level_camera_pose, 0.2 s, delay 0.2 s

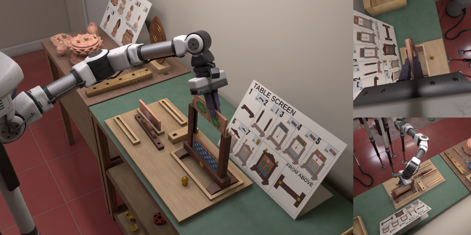R 122 737 929, 25 88 -41, -85 0 -53, 8. Base. Camera 1043, 0 63 77, 100 0 0
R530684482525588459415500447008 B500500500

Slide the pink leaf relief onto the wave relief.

R530686482525588459415500447000
